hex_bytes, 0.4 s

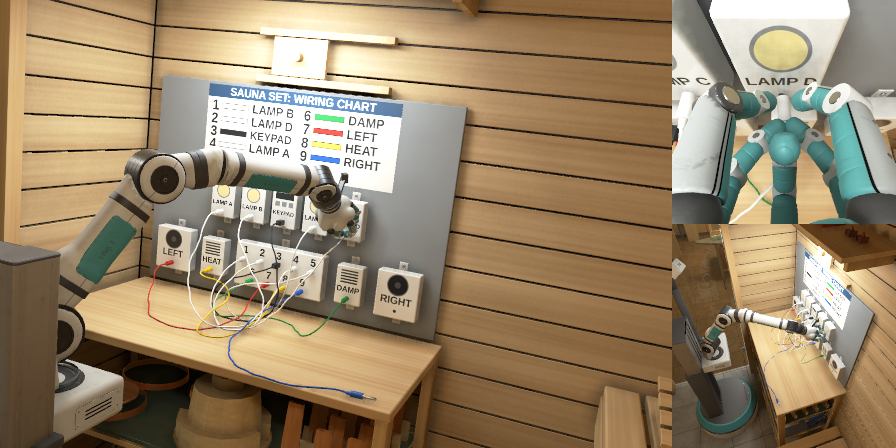R 58 326 1777, 30 57 77, 38 66 -64, 21, tips 0 -24 147, 24 -8 147, 4 9 146, 13 -17 93, -8 2 145. Base. Camera 609, 2 17 98, 99 -11 0

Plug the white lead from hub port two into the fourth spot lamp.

7D78377DF800800800E44800800800800800800800800800800800800800800800800800801
